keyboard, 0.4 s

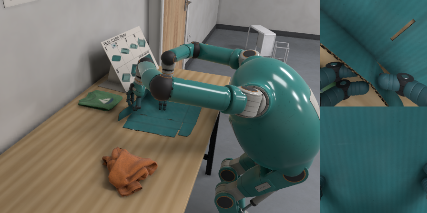R 57 732 1383, 0 100 0, -29 0 -96, 126, tips 0 -75 146, 12 74 146, -12 74 147. L -113 708 1261, -28 96 8, 39 19 -90, 13, tips 0 13 127, 12 -21 130, -12 -12 129. Base. Camera 1548, 2 48 87, 100 -3 0

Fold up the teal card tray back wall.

R> x9 thumb 0 -1 -1 L> d9 f3 s3 i2 j4 z3 thumb 0 2 1 index 0 -2 1 middle 0 -1 1
